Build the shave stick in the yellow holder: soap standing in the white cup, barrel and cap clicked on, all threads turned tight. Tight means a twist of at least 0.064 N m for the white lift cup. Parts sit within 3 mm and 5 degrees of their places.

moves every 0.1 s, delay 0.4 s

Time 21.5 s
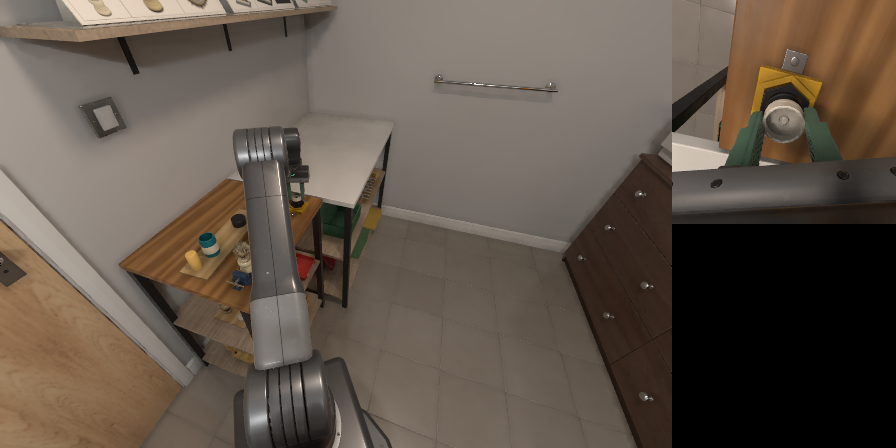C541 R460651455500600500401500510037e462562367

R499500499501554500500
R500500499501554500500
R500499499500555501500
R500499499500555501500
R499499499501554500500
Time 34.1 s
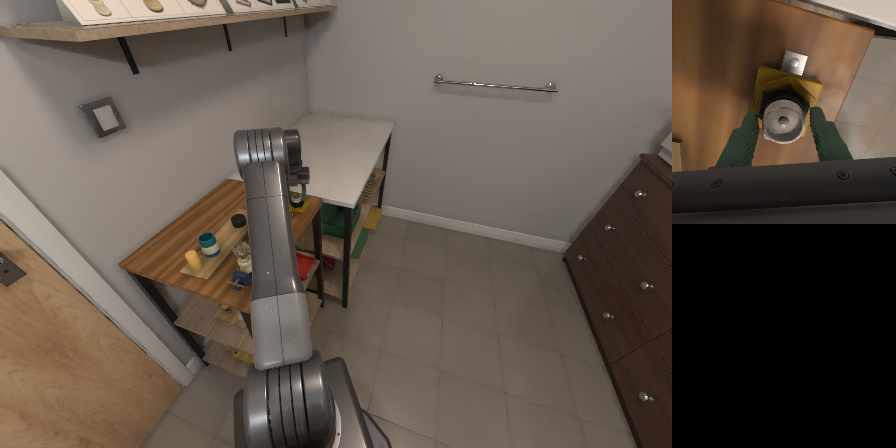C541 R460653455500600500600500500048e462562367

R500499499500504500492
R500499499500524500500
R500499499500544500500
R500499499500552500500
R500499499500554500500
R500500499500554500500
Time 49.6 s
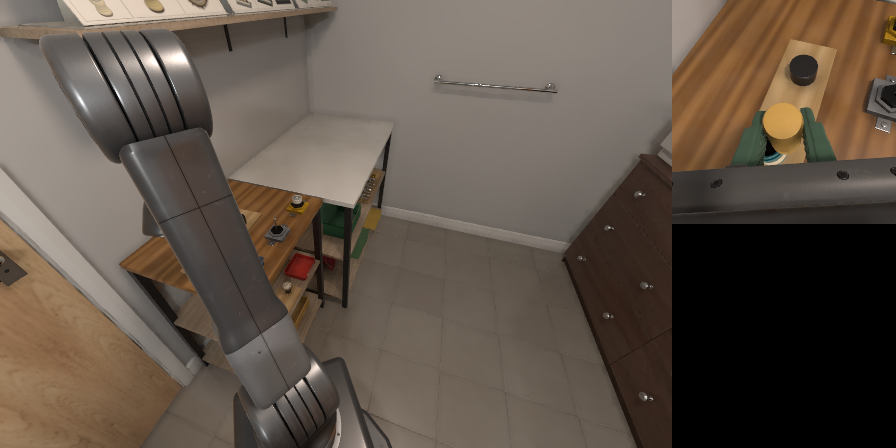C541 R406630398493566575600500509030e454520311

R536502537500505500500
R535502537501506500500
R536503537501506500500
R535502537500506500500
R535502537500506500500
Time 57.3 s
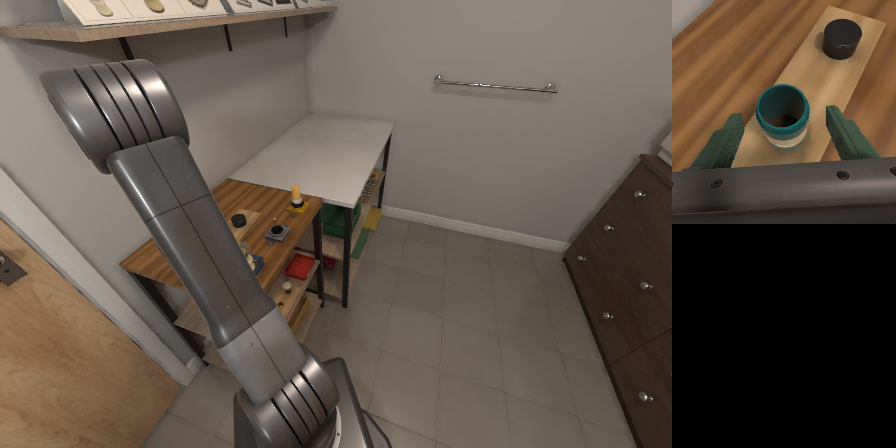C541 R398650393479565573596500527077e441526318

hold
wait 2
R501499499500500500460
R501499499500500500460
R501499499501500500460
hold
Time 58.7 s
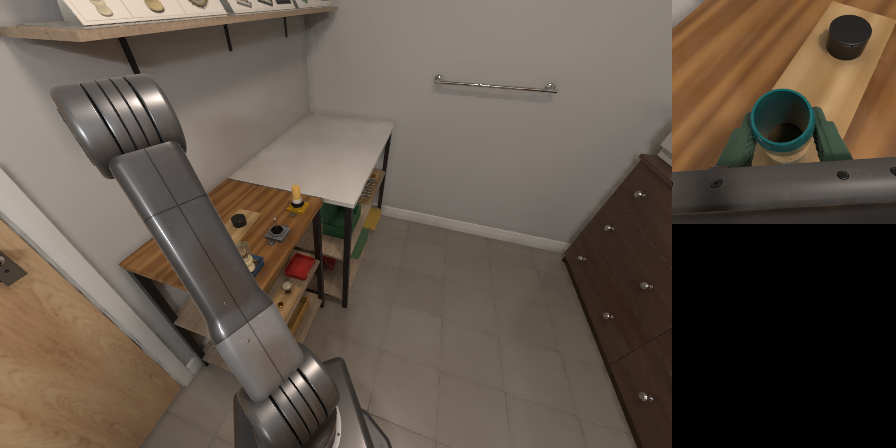C541 R397654397479564574596500528047e437531322

R509468506500504501500
R516462513500506501500
R525466522499507500500
R532474530499507500500
R536483535500508500500
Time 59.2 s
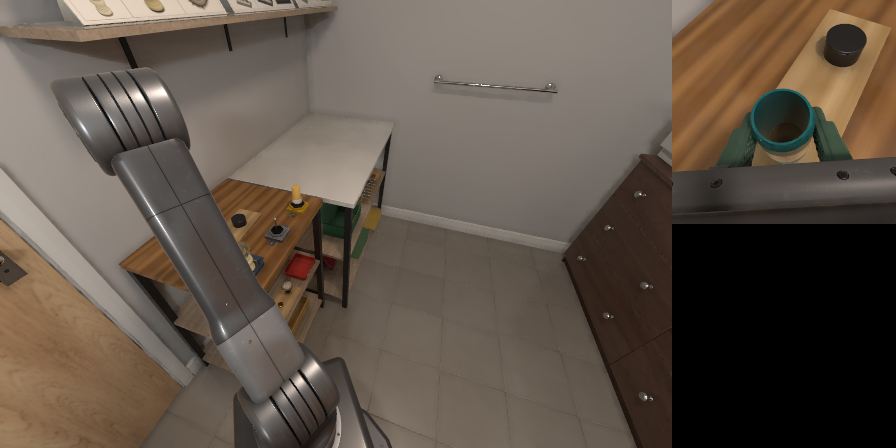C541 R397649397480564574596500527047e440528320

R538488536501508500500
R539491536501508500500
R539492536500508500500
R539492536500508500500
R538492536500508500500
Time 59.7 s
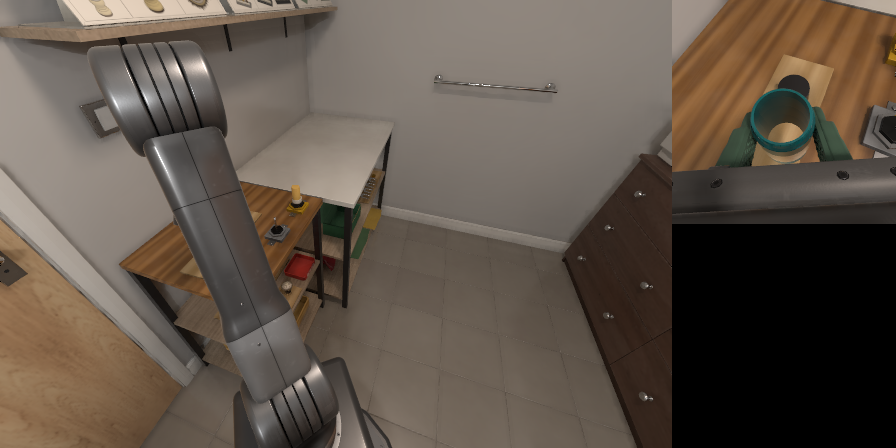C541 R411634411490565575599500513047e455522320

R538492535500508500500
R539491535501508500500
R539491535501508500500
R538492535500508500500
R537492535500508500500
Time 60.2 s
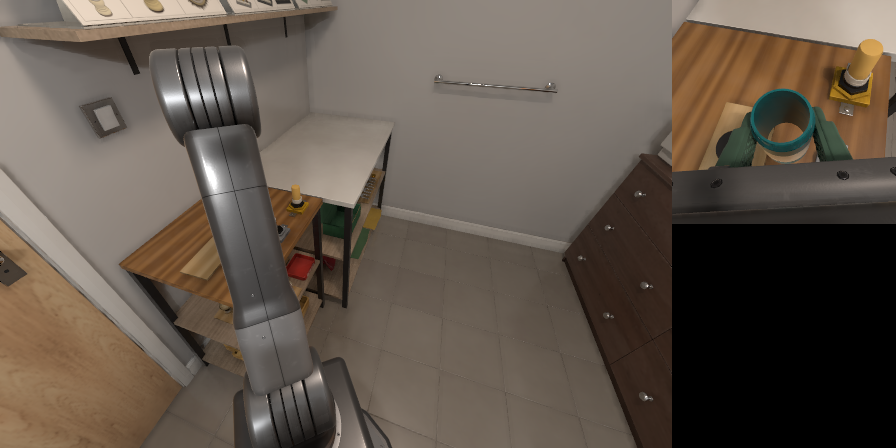C541 R432630431501565576600500498047e463525328

R535493532501507499500
R526500522501505499500
R514505513501504500500
R506505505
R501501500500501500500
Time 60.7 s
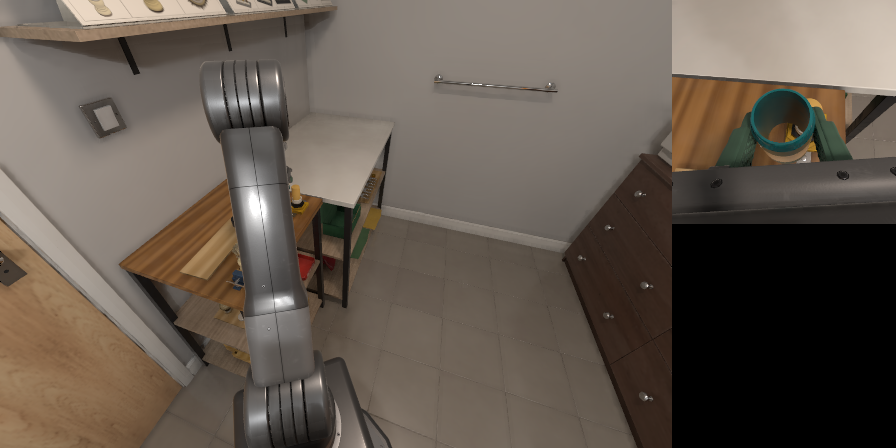C541 R454626451513565575599501483047e471529337

hold
hold
R500499499
hold
R500505499
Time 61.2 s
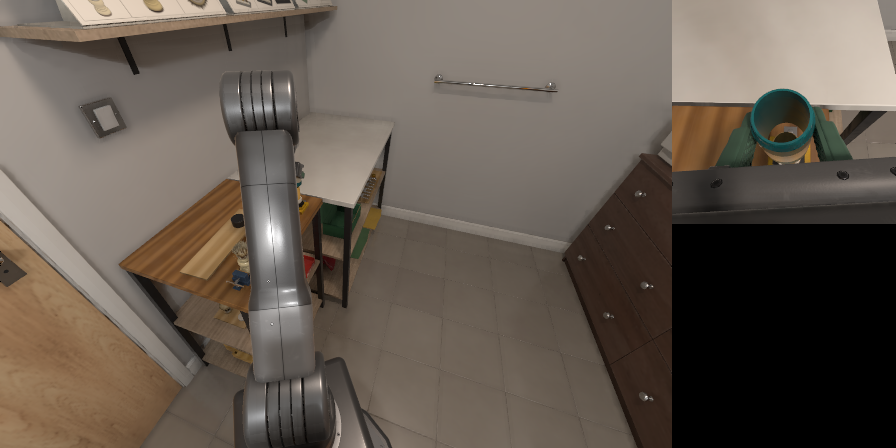C541 R461627458518565574597500477047e473533342

R499515499
R499524499
R500528499
R500527499
R500521499
R500516499
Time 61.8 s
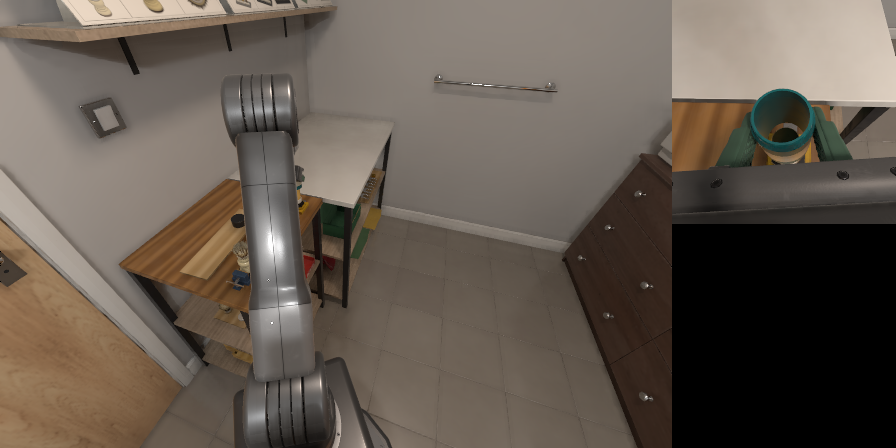C541 R461632459518565574597500477047e472534344

R500513499
R500511499
R500509499
R500507499
R500508499
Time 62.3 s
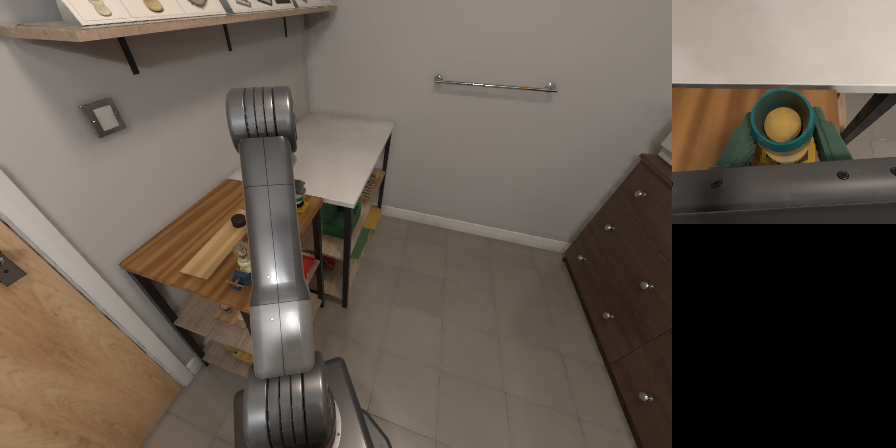C541 R461645458518565574597500477047e470540350

R500510499
R500512499
R500512499
R500509499
hold
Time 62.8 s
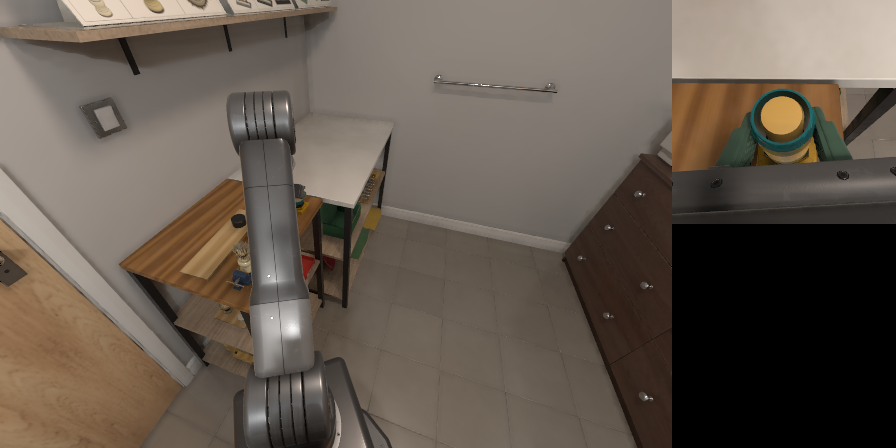C541 R461648459518564575597500477047e469542353

hold
R500505499
R500501499499500500524
hold
hold
hold
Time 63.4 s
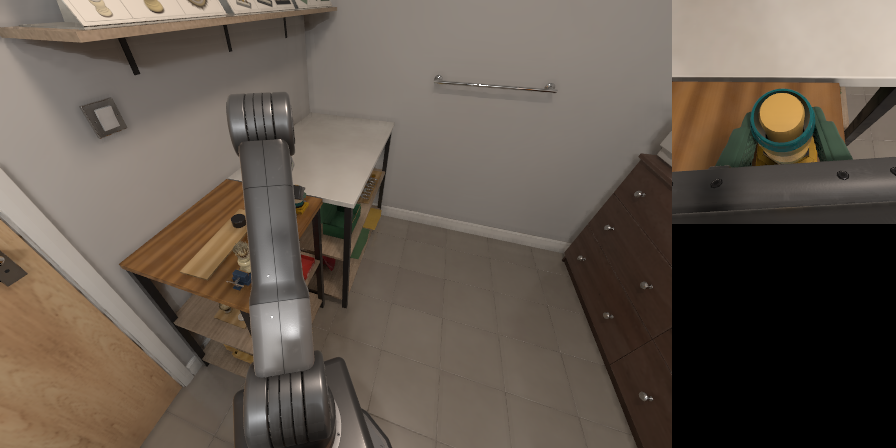C541 R461649459518564575597500477047e469542354

hold
R500498499
R500496499
R500487499502499501500
R499474500505498502507
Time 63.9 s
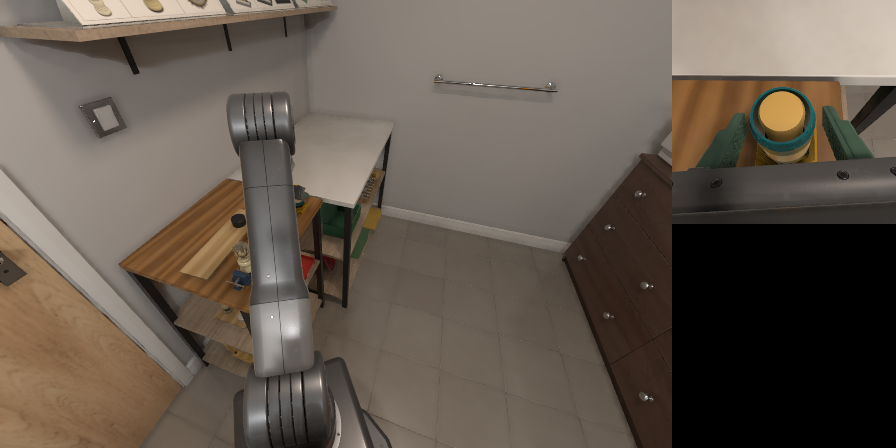C541 R461650458518564574597500477071e469542353

R495460497508497504500
R489454493509496504500
R477468482506495503500
R464489472502494501500
R458505468499494499500
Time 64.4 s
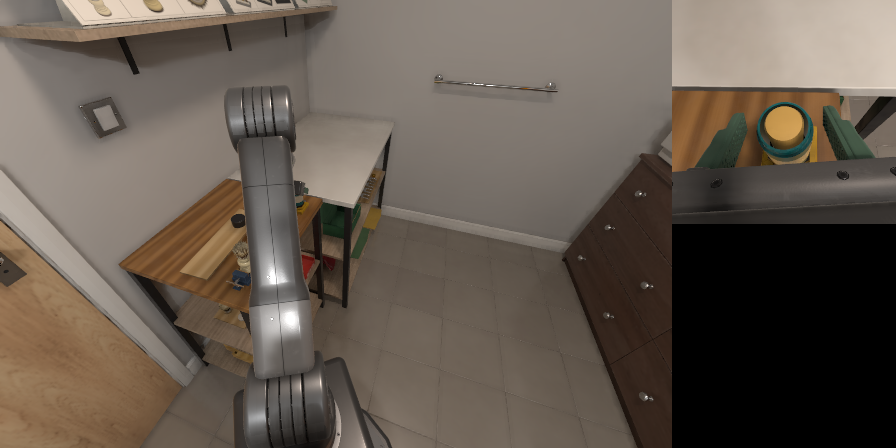C541 R461641458515561578598503479071e470539350

R458513467498494499500
R459516467498494499500
R459516466498493498500
R459516466498493497500
R459516467498493498500
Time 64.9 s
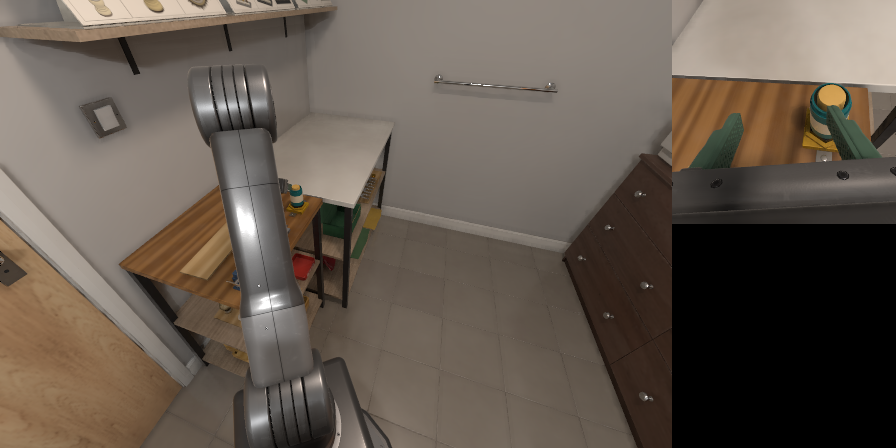C541 R444633446505556582599507489078e465530338

R460516467498493498500
R463516469499493498500
R473517478499495498500
R485516488499497498500
R495509495
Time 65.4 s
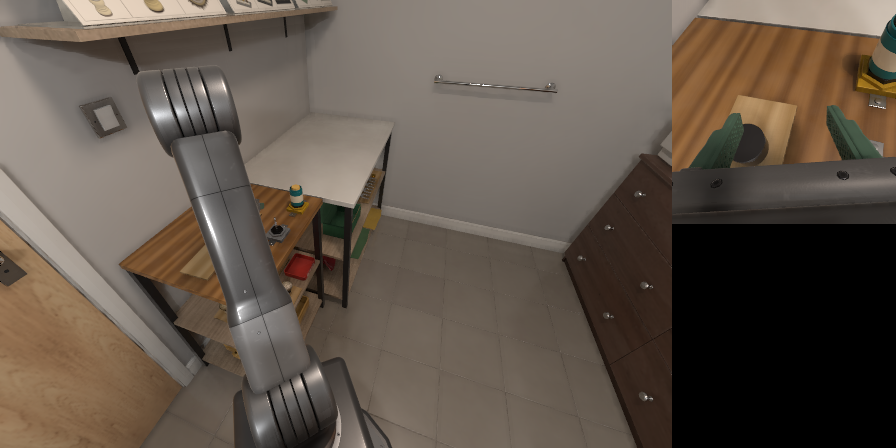C541 R421642428496559580600503502078e453530333

hold
hold
hold
R500505507
R499511515
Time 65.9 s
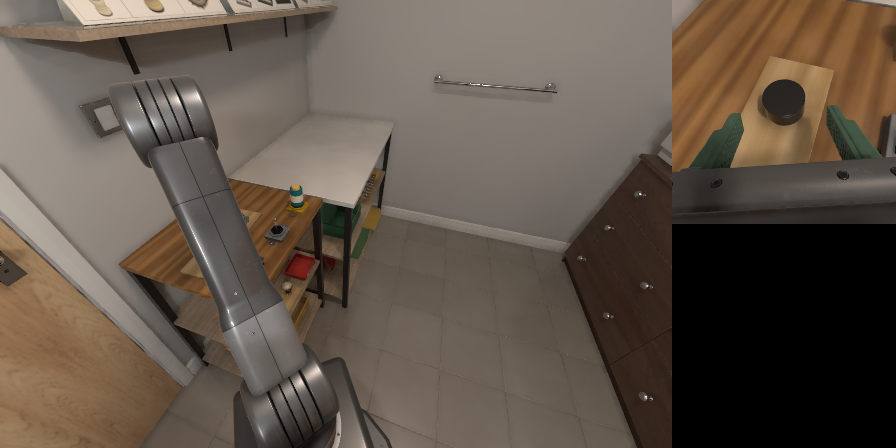C541 R411649420493561579600500509078e444533332

R499515520
R499516521
R499514519
R499510514
R500504507
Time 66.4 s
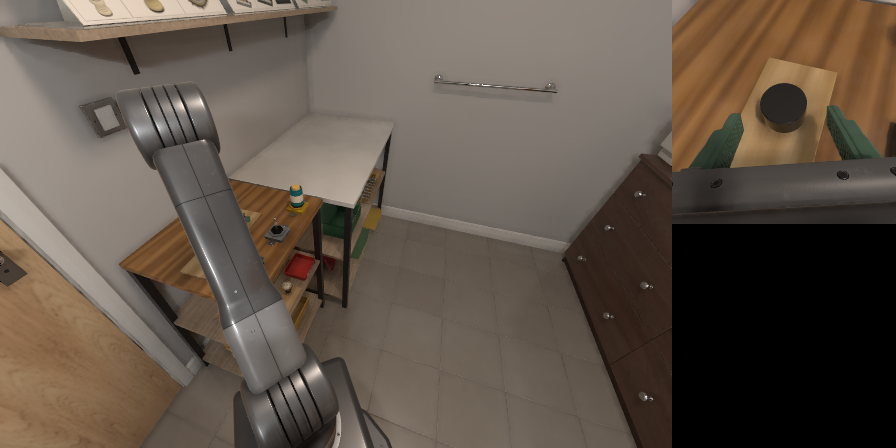C541 R410653424493561579600500509078e443536335

hold
hold
R500499499
hold
hold
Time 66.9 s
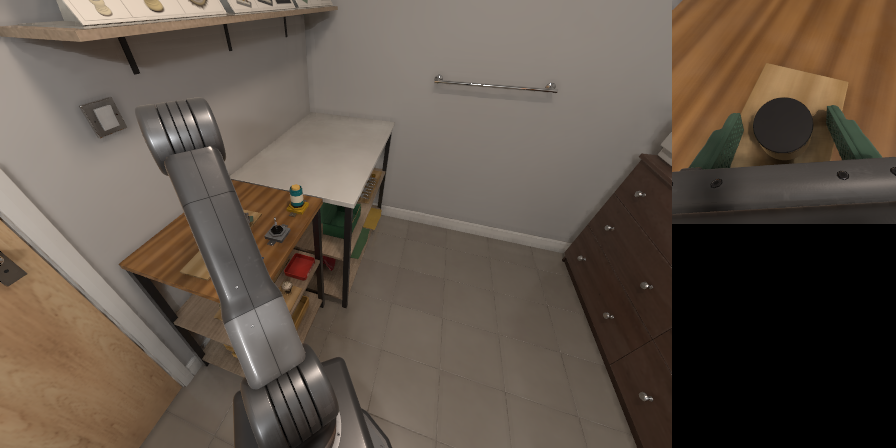C541 R410659432493561579600500509078e441542342

R501499500500500500460
R501499500500500500460
R501499499500500500460
R501499499500500500470
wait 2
R501493500
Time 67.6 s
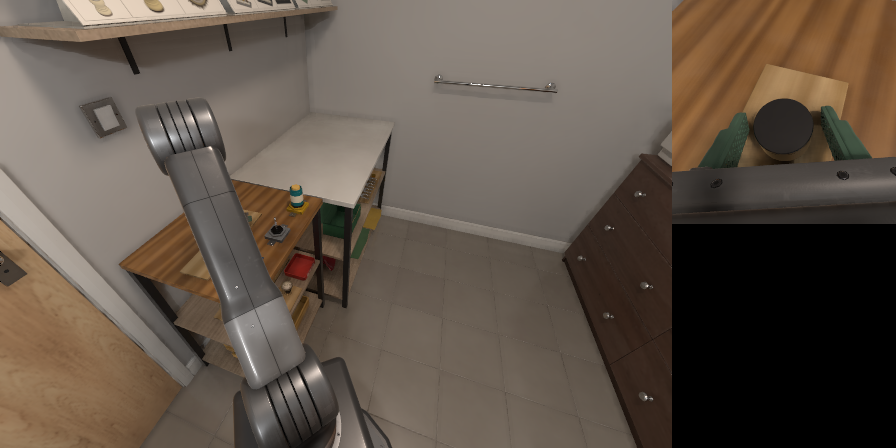C541 R410658432493561579600500509057e441542343

R502481500
R508469503500503500500
R518460507500505500500
R529461513500507500500
R539469519500508500500
R545478522500507500500
